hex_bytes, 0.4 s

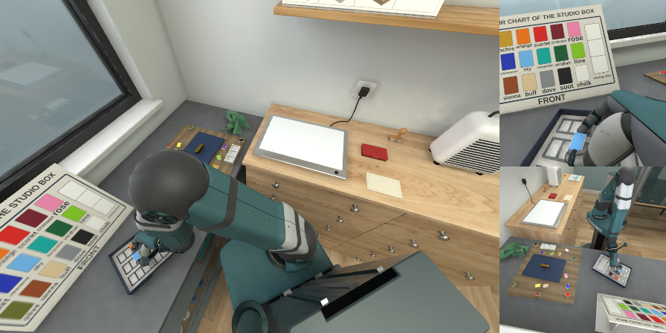R -405 669 91, -55 66 -51, -67 0 74, 15, tips 14 25 124, 15 66 125, 7 44 65. Base. Camera 710, 0 81 59, 100 0 0

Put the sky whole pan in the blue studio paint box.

7837FF86F8207DB7E6FED800800800800800800800800800800800800
